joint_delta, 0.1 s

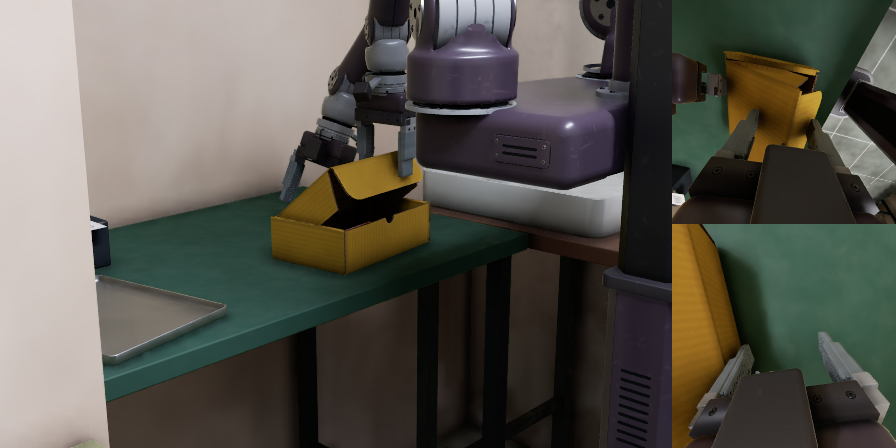R joints -8 62 23 58 39 32 -122, 577 -44 50, 13 35 -93, 98 9 17, 94. L joints -36 41 14 96 -2 28 -46, 403 -57 140, 2 0 -100, -99 -10 -2, 70. Torso joints 778. Base. Camera -617 1068 443, 69 -68 -26, -71 -71 -1

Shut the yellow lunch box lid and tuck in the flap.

R500501501500501499499500 L490506521506425441579500 B500500500
